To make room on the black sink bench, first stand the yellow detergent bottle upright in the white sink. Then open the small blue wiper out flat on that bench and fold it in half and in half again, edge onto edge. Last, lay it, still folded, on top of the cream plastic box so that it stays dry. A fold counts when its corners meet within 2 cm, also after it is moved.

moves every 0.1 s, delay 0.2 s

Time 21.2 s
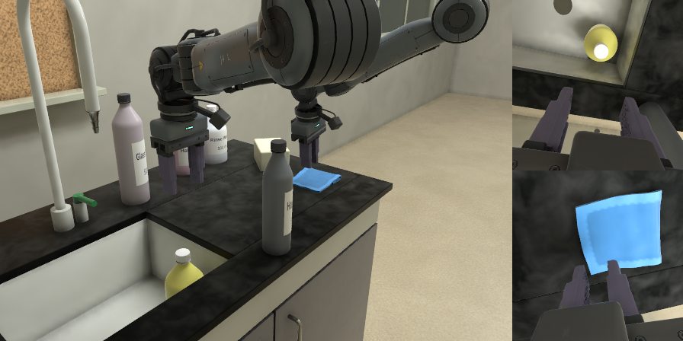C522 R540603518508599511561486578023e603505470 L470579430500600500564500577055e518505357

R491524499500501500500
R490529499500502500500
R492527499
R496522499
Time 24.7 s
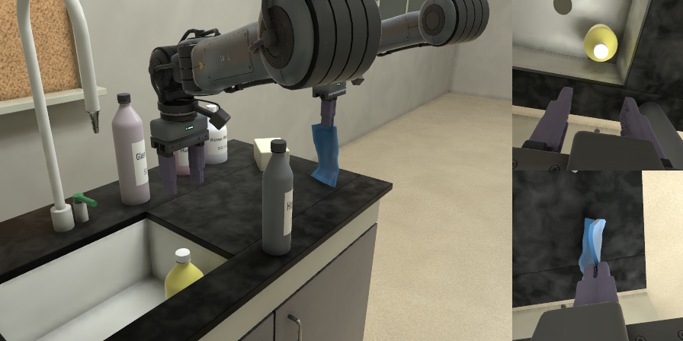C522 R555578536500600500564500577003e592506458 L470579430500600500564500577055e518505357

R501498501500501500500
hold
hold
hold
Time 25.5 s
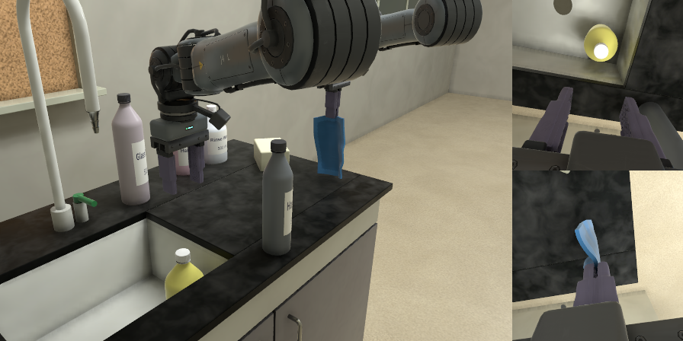C522 R556576538500600500565500576003e591506458 L470579430500600500564500577055e518505357

hold
R498505499
R497510497
R494517492
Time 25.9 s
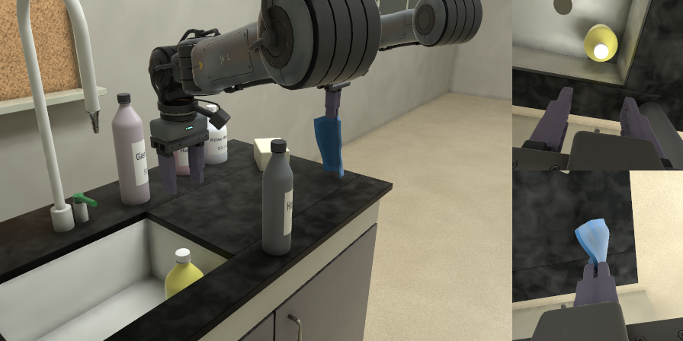C522 R556576538500600500565500576003e592506459 L470579430500600500564500577055e518505357

R490523487
R485527483
R482528479
R480527476
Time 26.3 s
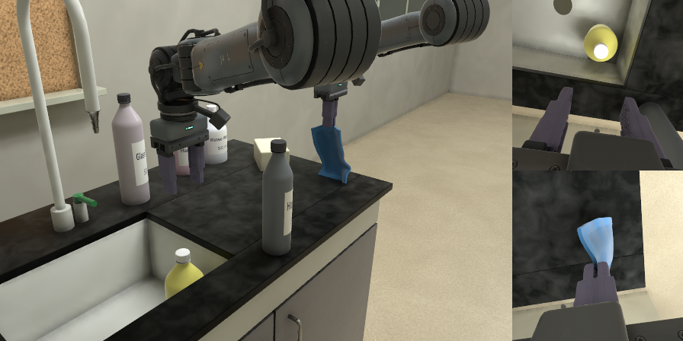C522 R552585533500600500565500576003e597506461 L470579430500600500564500577055e518505357

R479526475
R479526476
R480526476
R480526476
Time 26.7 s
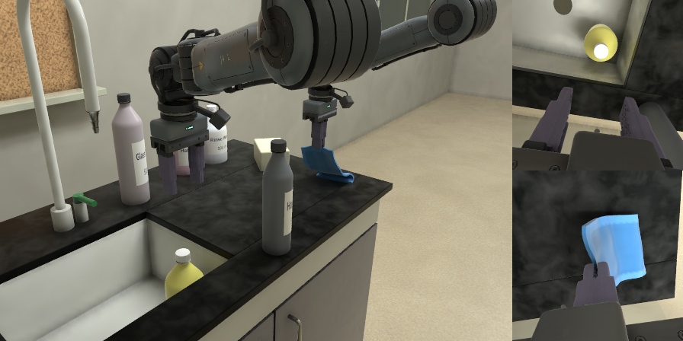C522 R544597523500600500565500576003e600506464 L470579430500600500564500577055e518505357

R480527476
R481527477
R482525480
R485521483
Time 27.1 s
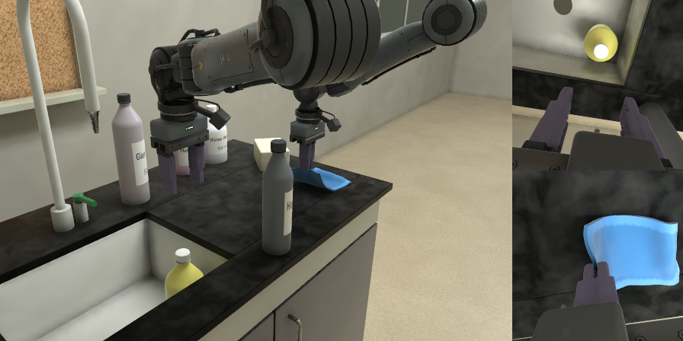C522 R535609513500600500565500576003e596506467 L470579430500600500564500577055e518505357

R489517487
R493512491
R496506495500500500524
R498502498
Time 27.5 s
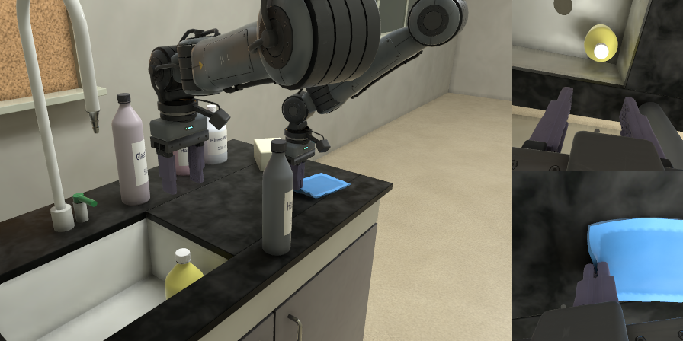C522 R529618506500600500565500576003e590507468 L469579430500600500564500577055e518505357

hold
hold
hold
hold
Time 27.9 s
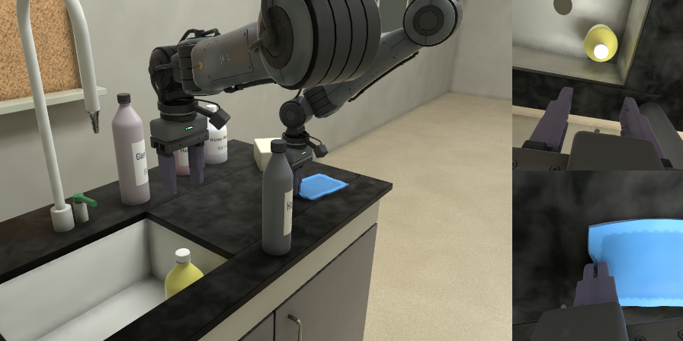C522 R528619505500600500565500576016e589507468 L470579430500600500564500577055e518505357

hold
R500496500
R502491501
R506484504
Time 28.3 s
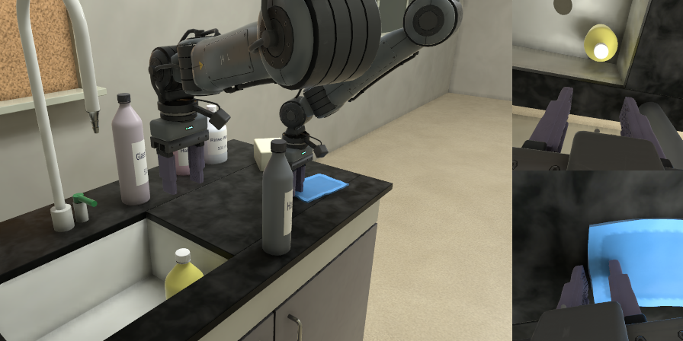C522 R528618505500600500565500576027e589507468 L470579430500600500564500577055e518505357

R511477506500500500496
R518472508
R524471510
R526473511
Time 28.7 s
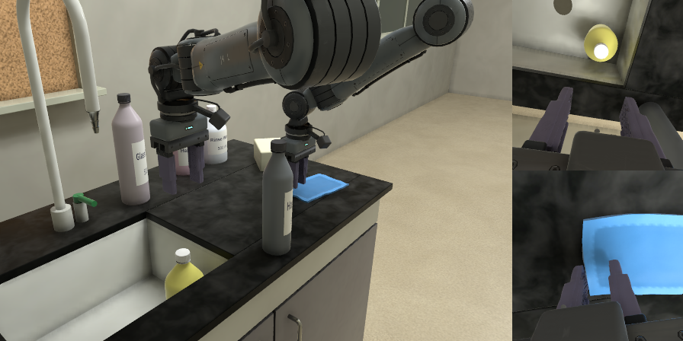C522 R532610507500600500565500576027e597506464 L470579430500600500564500577055e518505357

R525477510
R518484507
R511491505
R505496502
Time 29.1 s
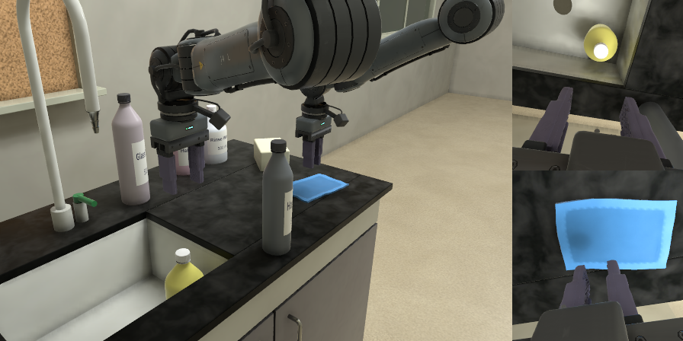C522 R543599511500600500565500576023e605504459 L470579430500600500564500577055e518505357

hold
R500500500
hold
R500500501500499500500
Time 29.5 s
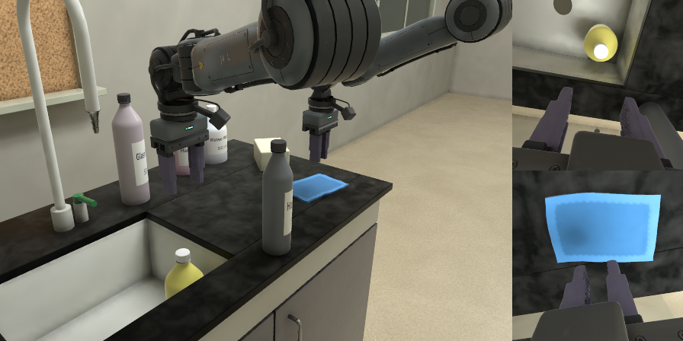C522 R544597512500600500565500576023e606504458 L470579430500600500564500577055e518505357

R498502502499494500500
R496504505499488500500
R494507509498480500500
R493510510497473500500
R491511512496469500500
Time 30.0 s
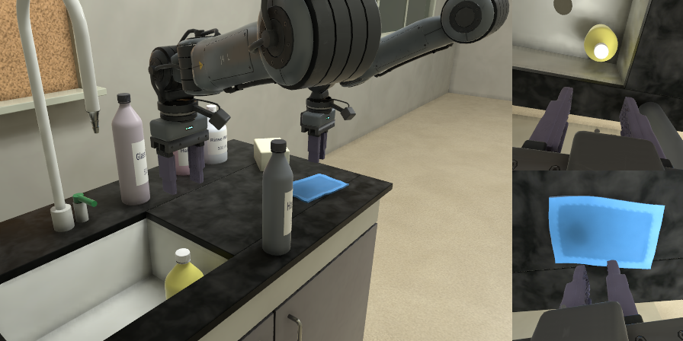C522 R543599514500600498550501587023e604505462 L470579430500600500564500577055e518505357

R491511512496468500500
R492511512497469500500
R492511512497469500500
R492511512496469500500
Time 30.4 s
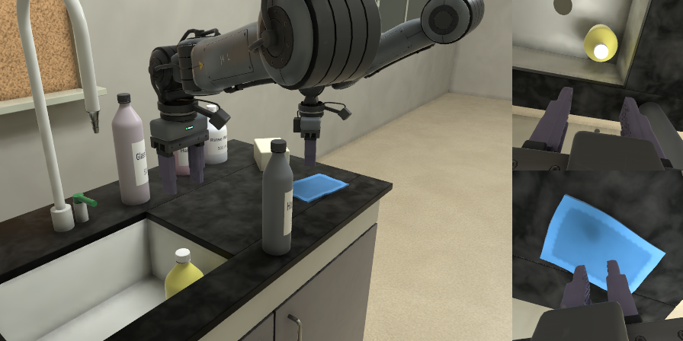C522 R539604519502600494505506600023e599506476 L470579430500600500564500577055e518505357

R491511513496469500500
R492511512496469500500
R493512512497471500500
R494513510498477500500
